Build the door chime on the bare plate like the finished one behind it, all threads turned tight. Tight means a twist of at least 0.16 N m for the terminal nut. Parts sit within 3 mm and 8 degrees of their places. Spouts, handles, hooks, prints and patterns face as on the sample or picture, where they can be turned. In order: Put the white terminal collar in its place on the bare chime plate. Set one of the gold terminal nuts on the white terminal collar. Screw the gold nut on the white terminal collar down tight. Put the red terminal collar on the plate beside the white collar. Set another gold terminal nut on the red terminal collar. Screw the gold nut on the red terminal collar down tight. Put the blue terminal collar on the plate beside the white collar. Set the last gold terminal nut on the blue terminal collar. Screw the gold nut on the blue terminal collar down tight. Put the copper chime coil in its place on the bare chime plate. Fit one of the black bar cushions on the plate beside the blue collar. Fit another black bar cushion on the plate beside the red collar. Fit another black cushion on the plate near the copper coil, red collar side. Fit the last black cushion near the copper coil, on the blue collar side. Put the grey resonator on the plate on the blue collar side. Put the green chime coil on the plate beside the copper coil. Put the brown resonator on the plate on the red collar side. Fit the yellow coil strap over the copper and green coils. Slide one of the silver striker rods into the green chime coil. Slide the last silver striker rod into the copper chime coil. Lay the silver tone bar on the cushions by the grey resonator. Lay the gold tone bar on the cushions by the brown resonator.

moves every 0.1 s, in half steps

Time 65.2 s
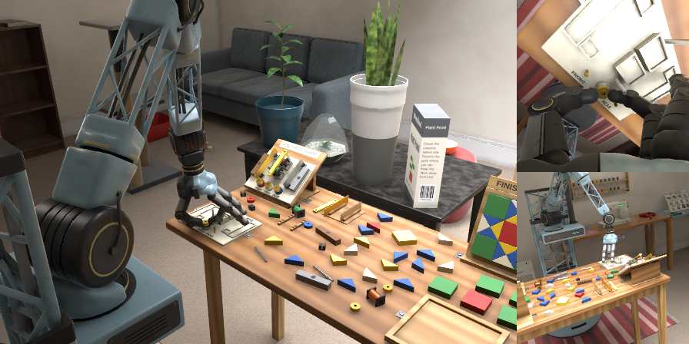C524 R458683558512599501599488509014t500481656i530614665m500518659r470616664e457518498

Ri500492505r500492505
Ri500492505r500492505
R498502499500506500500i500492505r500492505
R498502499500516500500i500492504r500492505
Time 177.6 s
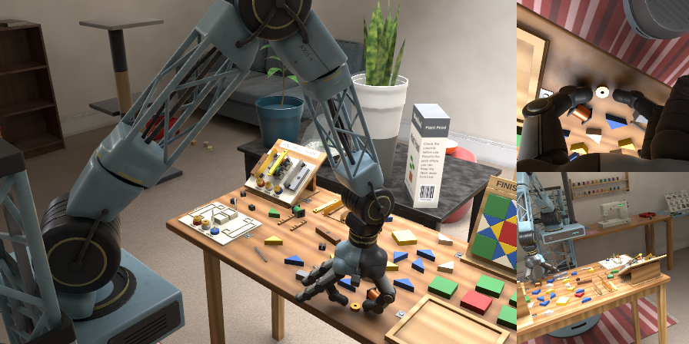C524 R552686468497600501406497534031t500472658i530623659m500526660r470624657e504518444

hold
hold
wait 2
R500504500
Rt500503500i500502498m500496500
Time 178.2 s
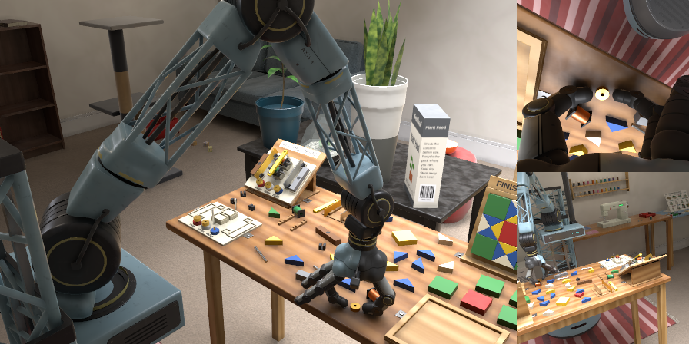C524 R552687468497600501406497535031t500472658i530623659m500526660r470624657e504519444

Rt500504500m500495500
Rt500504500m500495500
Rt500504500m500495500
Rm500495500
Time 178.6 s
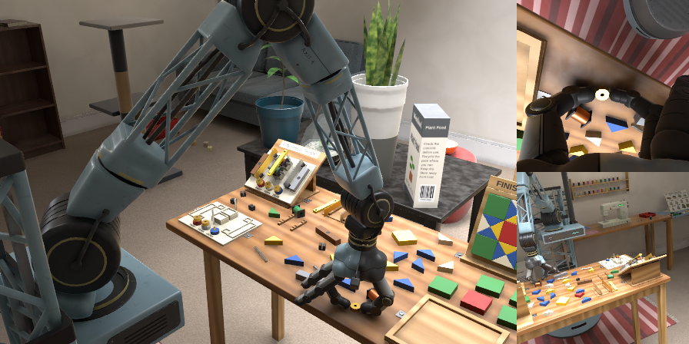C524 R552688468497600501406497535021t500476659i530622660m500520660r470624657e504519444

Rt500504499m500495500
Rt500500499i500502498m500498499r500499501
R500504500t500500498i500499501m500497498r500495504
Rt500502498i500497502m500495497r500493506
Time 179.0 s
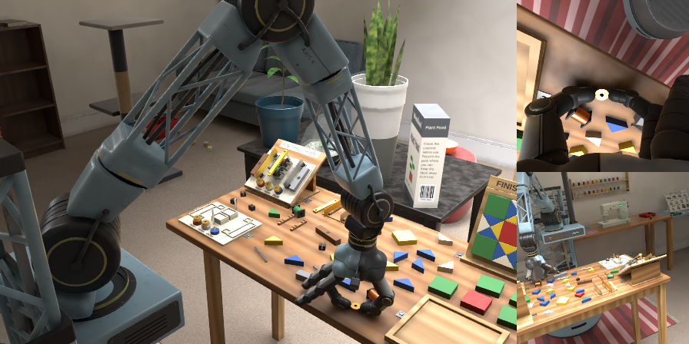C524 R552688468497600501406497535019t500476658i530620661m500518660r470622659e504519444

R500504500i500496503m500496498r500493506
R500504500t500503499r500493505
Ri500494505r500492506
R500504500i500493505r500492505
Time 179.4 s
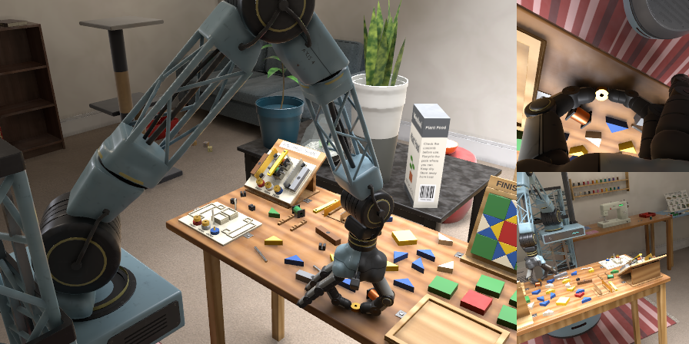C524 R552688468497600501406497535018t500476658i530617664m500518660r470615665e504519444

Ri500496503
hold
Ri500499500r500495503
R500506500
Ri500498501
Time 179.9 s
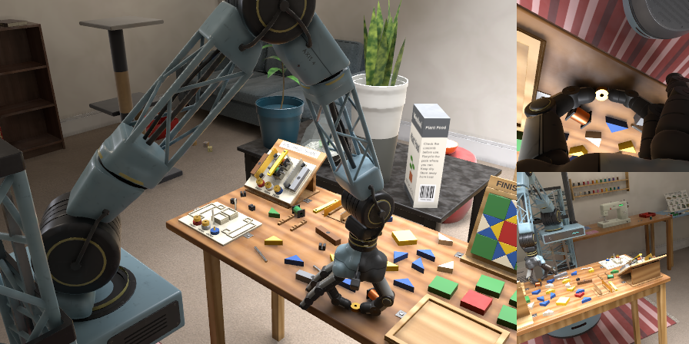C524 R552688468497600501406496535018t500476658i530611668m500518660r470612666e505519443

Ri500497502r500496503
hold
R500502500
R500500500
R500496500
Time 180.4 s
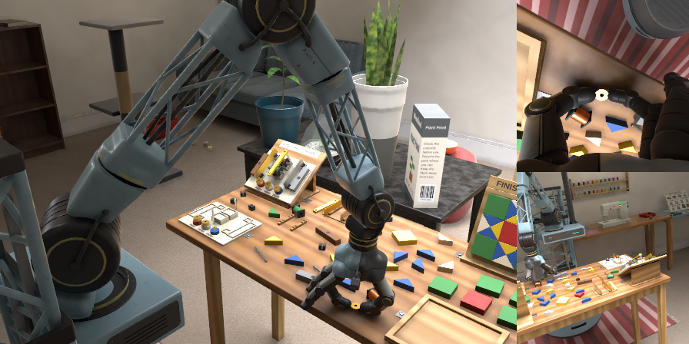C524 R552687468497600501406496535018t500476658i530608670m500518660r470611667e505519443

R499490502
R489478510
R473468525498498499500
R450468548500484500500
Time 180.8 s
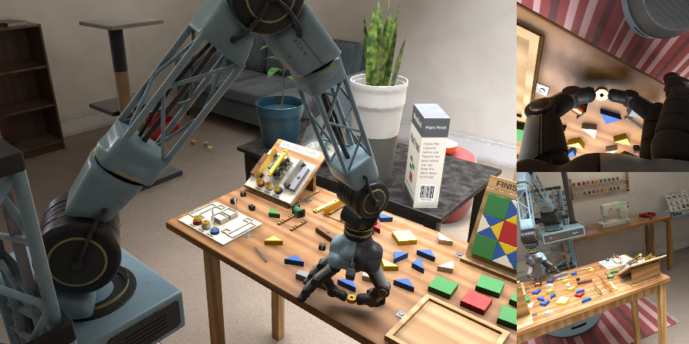C524 R548682471497600501406497534018t500476658i530608670m500518660r470609669e500516444

R431480568500470500500
R415490583500462500500
R408494589500460500500
R408494590500460500500e445474541
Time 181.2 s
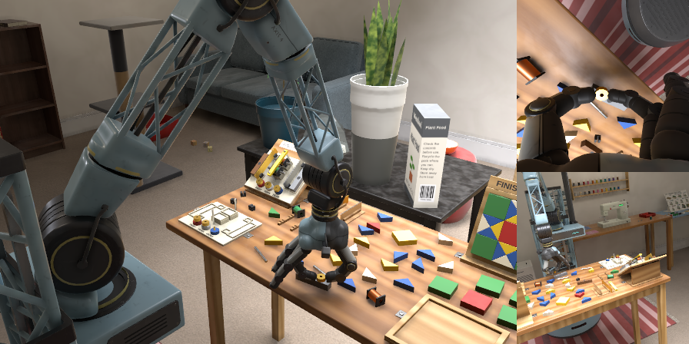C524 R532680488497600500400497508018t500476658i530608670m500518660r470609669e492512451

R408494590499462502500
R405496591499462502500
R405494592500462500500
R408494590500462500500
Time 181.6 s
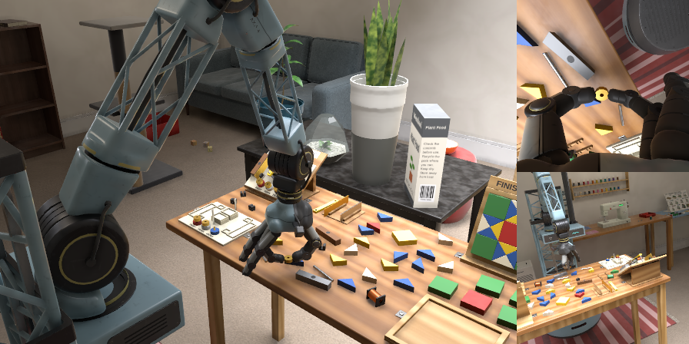C524 R513678506498600499402497481018t500476658i530608670m500518660r470609669e484509461

R407496592501462503500
R408500591501462503500
R407500588502462501500e456494535
R405498591500462500500
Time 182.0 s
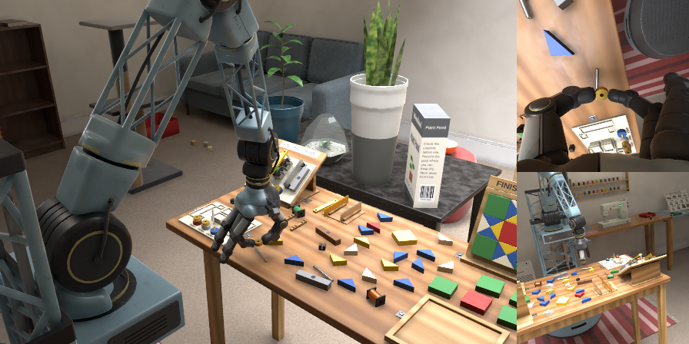C524 R494677524498600498410497456018t500476658i530608670m500518660r470609669e477510471

R405498592500462500500
R408500590501462503500
R407502588501462503500
R415502585502460501500
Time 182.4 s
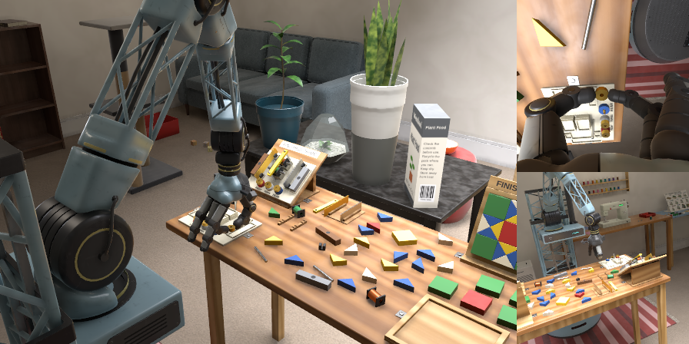C524 R475677542498600497425496434018t500476658i530608670m500518660r470609669e471512481

R424504574500462500500e470506533
R444512554502476501500
R465518535502490501500
R485516515
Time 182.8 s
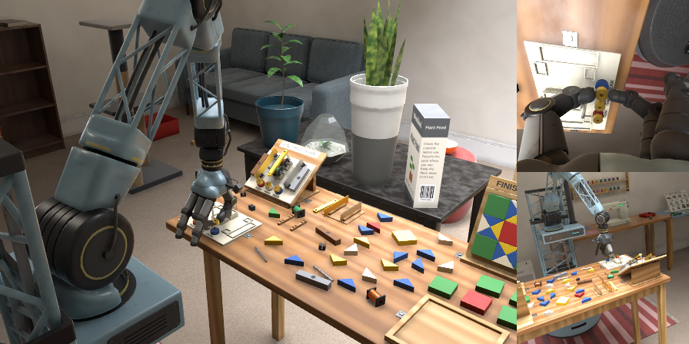C524 R465679552498600497436497423018t500476658i530608670m500518660r470609669e467516489

hold
hold
hold
hold
R500506500
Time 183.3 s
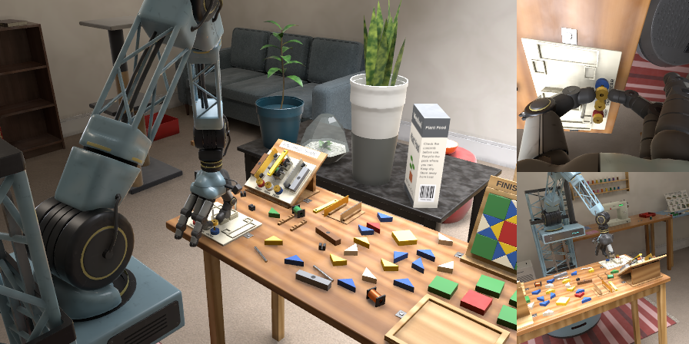C524 R465679552498600497436497423018t500476658i530608670m500518660r470609669e467516490

R499508497
R499510497
R501510498
R500514500
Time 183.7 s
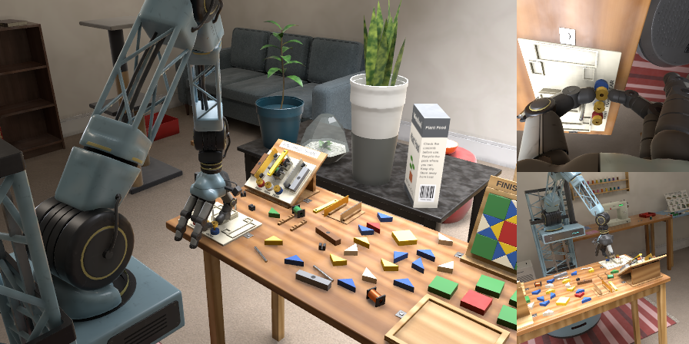C524 R465681552498600497436497423018t500476658i530608670m500518660r470609669e467517491

R500516500
hold
R500506500
hold
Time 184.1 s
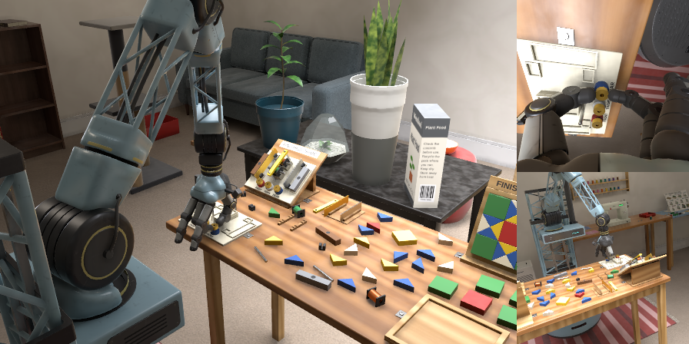C524 R465682552498600498436497423018t500477657i530608670m500518660r470609669e468518492

R500504500499500502500
hold
hold
hold
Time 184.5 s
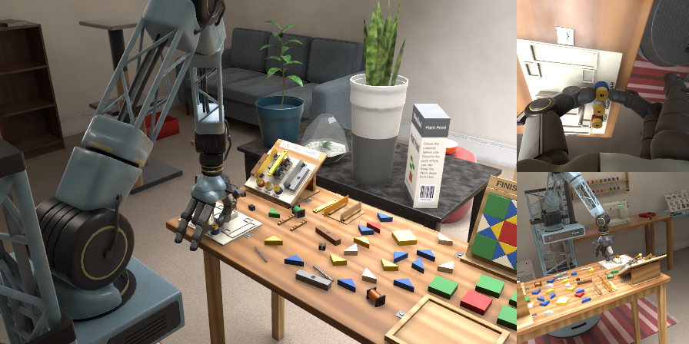C524 R465682552497600497436496423018t500477657i530608670m500518660r470609669e468518492

R500502500500516500500
R500504500500532500500
R499504502500542500500
R500502500500542500500
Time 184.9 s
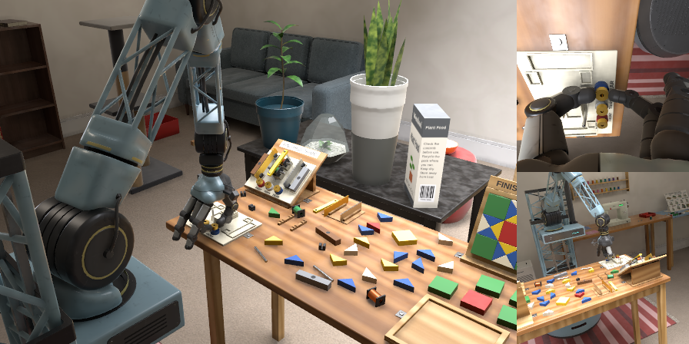C524 R465683552497600498423496436018t500477657i530608670m500518660r470609669e466518492

R500502500500542500500
R502502501500538500500t500501500
R499502502500526500500m500499500
Rt500499500m500501500
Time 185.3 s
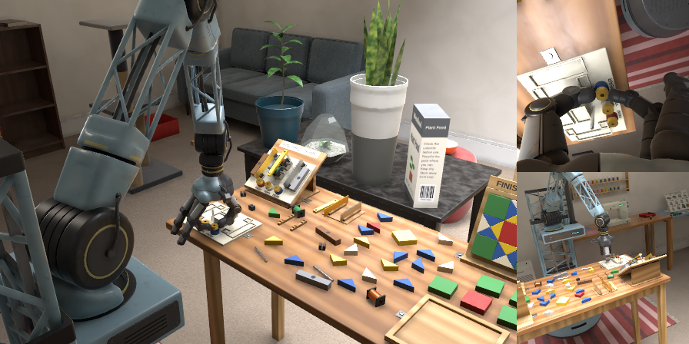C524 R464682552496600499410496457019t500476658i530608670m500519660r470609669e464517493

R500502500
Rt500499500m500501500
Rt500499500
R500500500
R500496500501498498500t500499500
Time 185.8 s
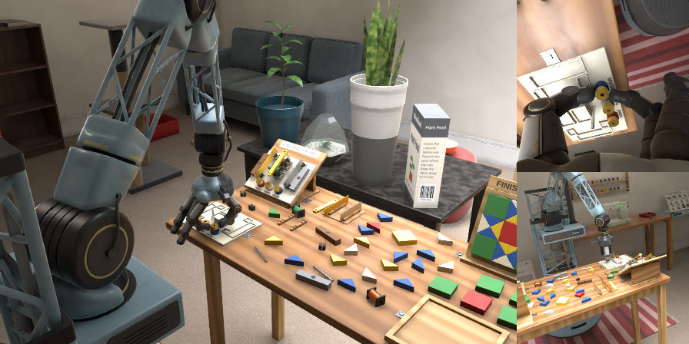C524 R464682552496600499409496458022t500475658i530608670m500520660r470609669e464517493

R501492498502496496500
R501494498502494495500
R497500501502492495500t500501500i500503498m500501500r500503498
R490504517i500510493m500502500r500509494
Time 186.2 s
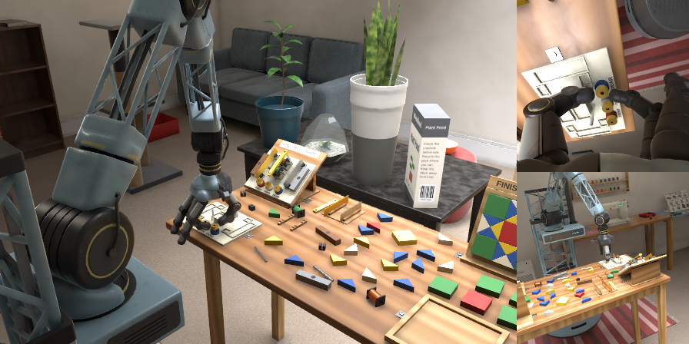C524 R465681552499600500411499454022t500475657i530608669m500520660r470609669e461515492

R483504530i500513491r500512491
R478502521i500512491r500511492
R478502501i500507494r500508494
R493500482i500503497
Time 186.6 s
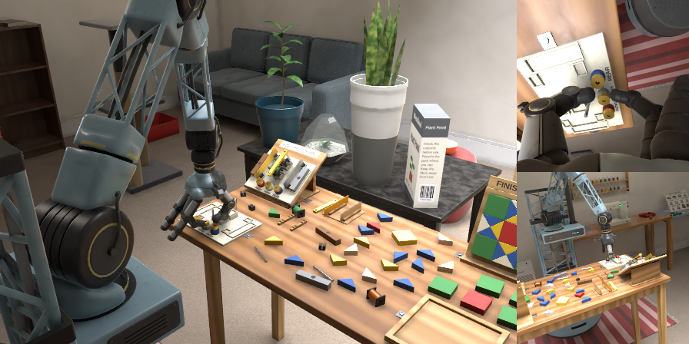C524 R460681555500600500411500453023t500476657i530621661m500522660r470624658e459516494

R514502473i500504496e493480475
R522504466i500503497r500501499e499480471
R516504459500502500500r500501499e501480472
R501504463t500504499e498478471
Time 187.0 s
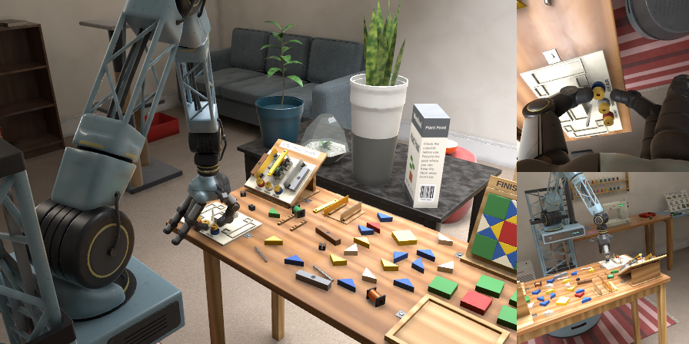C524 R464681549500600501411501454026t500473659i530619662m500522660r470623658e459514491

R495506467i500503497
R522506490t500506499i500503497r500502498
R552504516t500507498i500503497
R543502527t500503499i500507494
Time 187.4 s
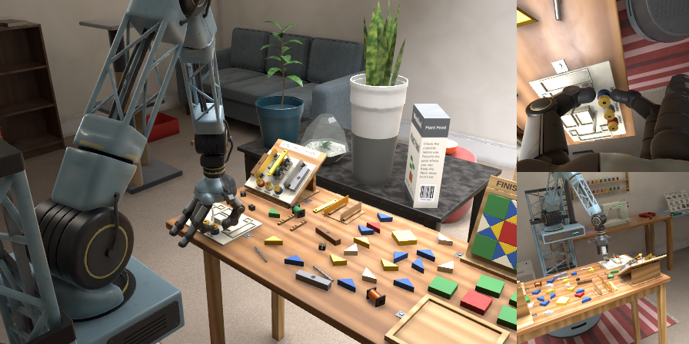C524 R470681549500600501411500454022t500477658i530617663m500522660r470623659e462514490

R506502522t500500499
R479500517t500499500i500508493
R481502522i500503497
R483504528500502500500t500499500
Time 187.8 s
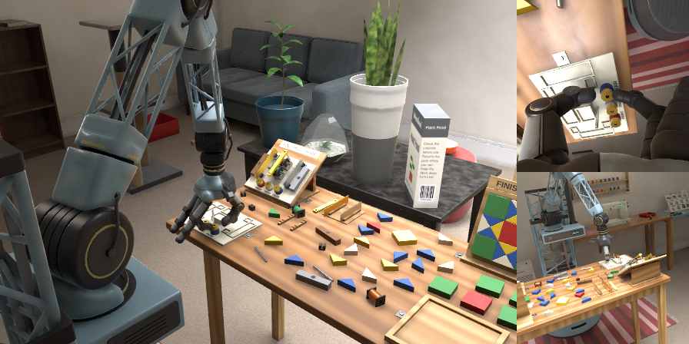C524 R467681552500600500411500454026t500477658i530625657m500526661r470623659e462515492

R482504525t500499500m500496499
R469504517m500495498
R458504506m500495498
R474502489m500498499
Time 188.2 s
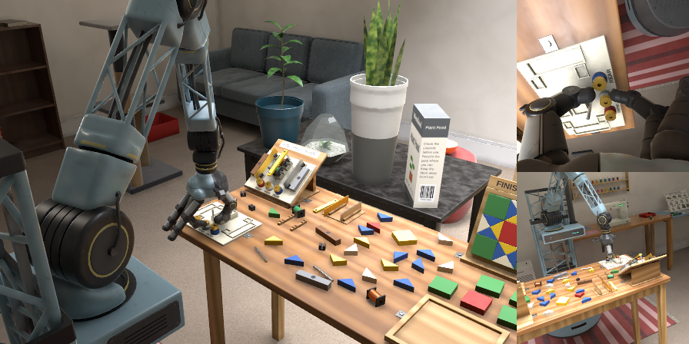C524 R461681555500600500411500454022t500476658i530625657m500521659r470623659e459516494

R504502476m500500501
R520502465m500501501
R515504461
R501502463t500504499
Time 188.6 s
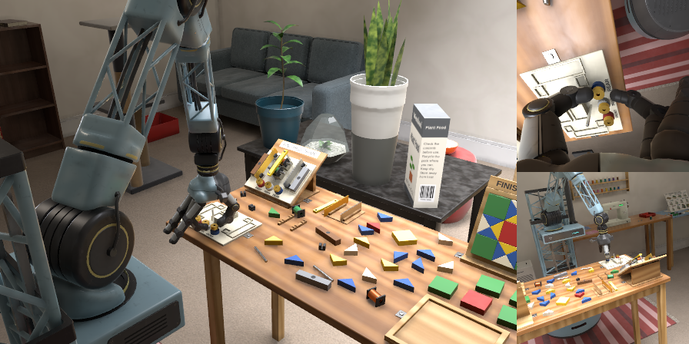C524 R464681549500600501411500454026t500472659i530625657m500522660r470623659e459514491

R497506468
R525506489t500506498
R553504514t500508497
R543504526500502500500t500504498
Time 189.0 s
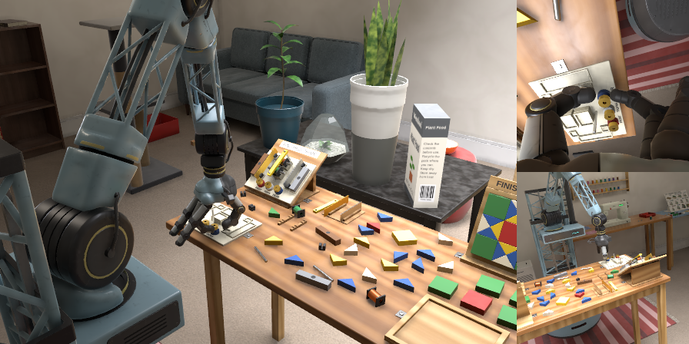C524 R470681549500600500411500454021t500477657i530625657m500522660r470623659e462514490

R506502522t500501500
R479500519t500498501e476490500
R479500523
R483502528
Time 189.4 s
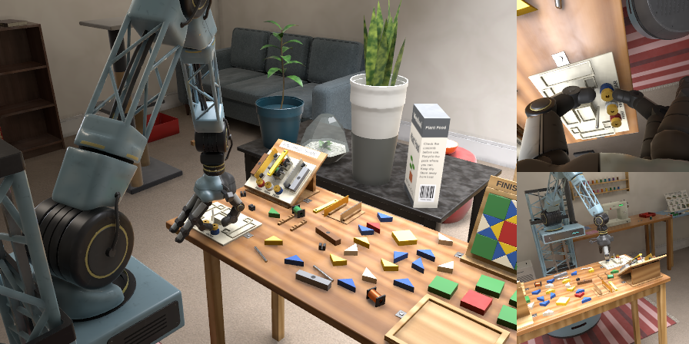C524 R467681552500600500411500455026t500476658i530625657m500526661r470623659e461515492

R482504525m500496498
R469504517m500495498
R458504506m500495498
R474502489m500498500
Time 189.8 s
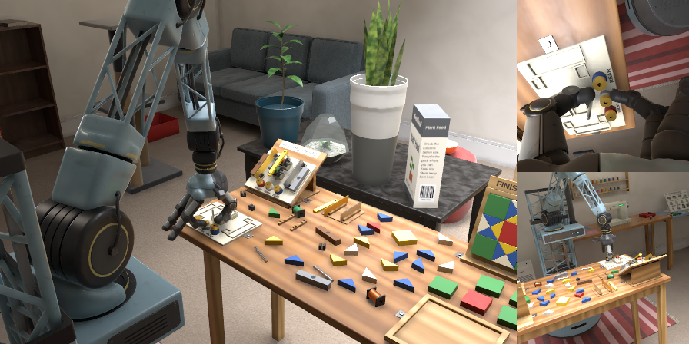C524 R461681555500600500411500455022t500475658i530625657m500521659r470623659e458516494

R504502476m500500501
R519504467
R513504460t500503498m500501500
R499502462
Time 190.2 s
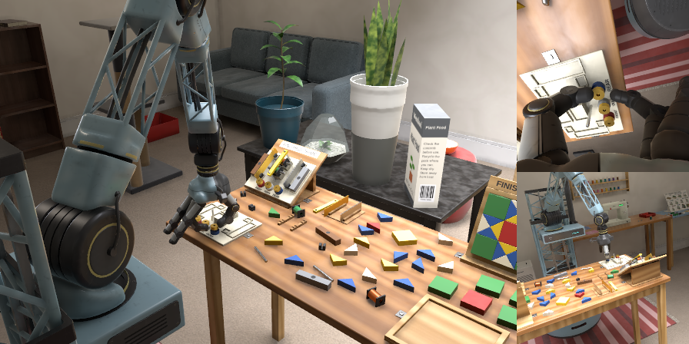C524 R464681549500600501411501455026t500472659i530625657m500522660r470623659e459514492

R496504465t500505498
R524504491
R552504516t500507497
R543504527t500502499
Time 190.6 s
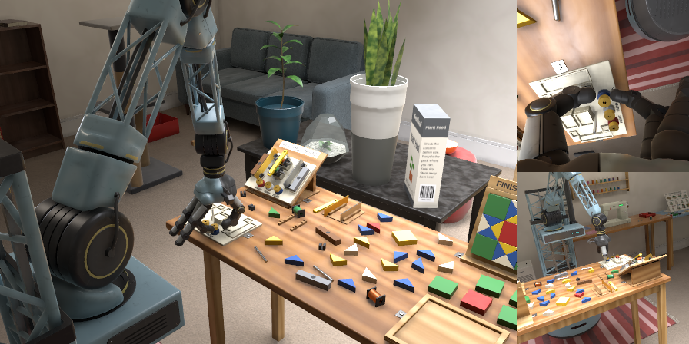C524 R470681549500600501411500455022t500477657i530625657m500522660r470623659e462514490

R506504522500502500500
R481500518t500499501
R481502524
R483502528
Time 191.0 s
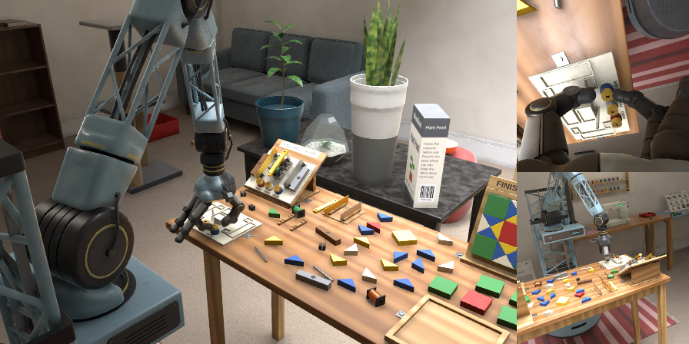C524 R467681552500600500410500456026t500477658i530625657m500526661r470623659e462515492

R485502524t500499500m500495499
R491502516
Rm500495499
Rm500495499
hold
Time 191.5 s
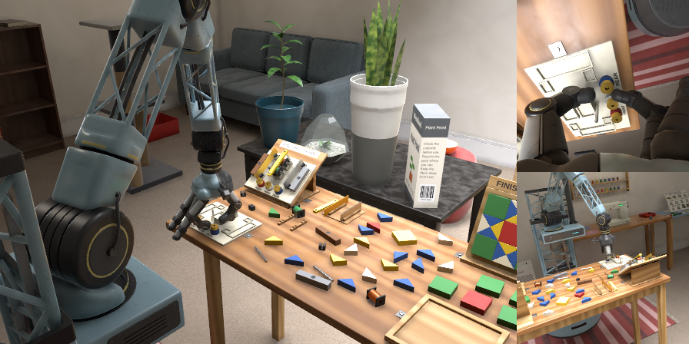C524 R465681555500600500410500456024t500476658i530625657m500523661r470623659e461516494

hold
R480504500m500495498
R463504499
R473504488m500498499
R504502476m500502500
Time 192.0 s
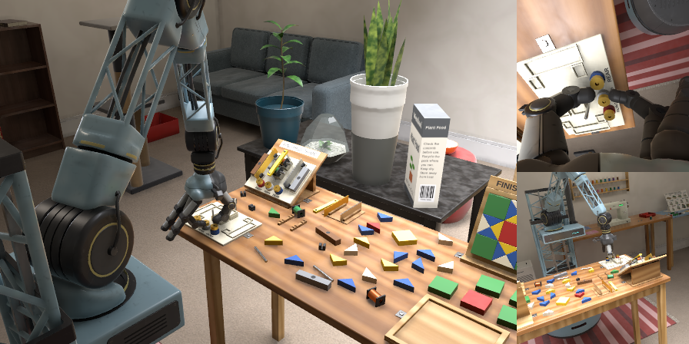C524 R460681555500600501410501456021t500475658i530625657m500519659r470623659e458515494

R520504465m500503501
R516504459
R501504463t500504499e492478474
R497504468
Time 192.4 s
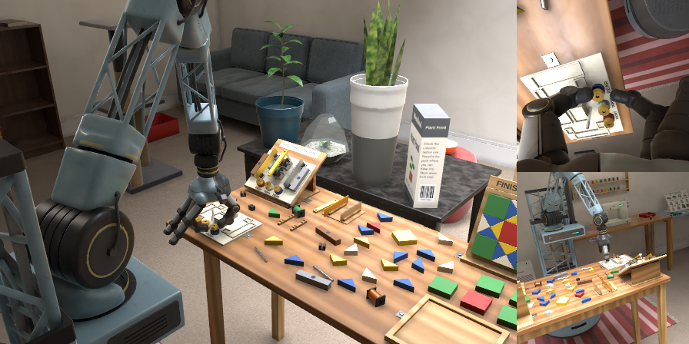C524 R464681548500600501410501456026t500472659i530625657m500522660r470623659e459514491

R522504490t500506498
R553504514
R543504526t500503499
R505502524t500499500
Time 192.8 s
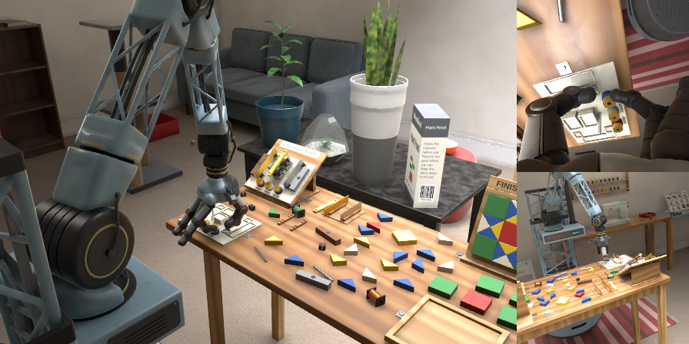C524 R471682549500600500410500456022t500477657i530625657m500522660r470623659e463515491

R479500519500502500500
R479502523
R484502526m500497499
R483502523m500495498
